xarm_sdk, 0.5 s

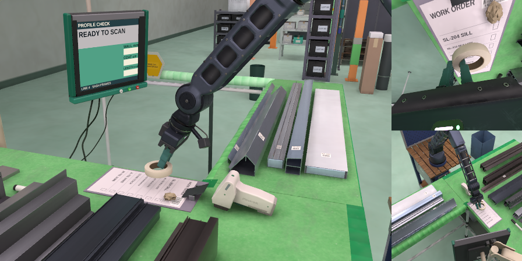R 930 -130 67, 42 -1 -91, 3 100 0, 15. Camera 541 734 526, 30 -88 -36, -95 -32 0
arm.set_servo_cartesian([929.7, -130.3, 67.2, 180.0, 25.0, 178.2])
arm.set_gripper_position(117)

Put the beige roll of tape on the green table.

arm.set_servo_cartesian([1057.1, -113.0, 70.8, 179.8, 25.2, 179.6])
arm.set_gripper_position(74)
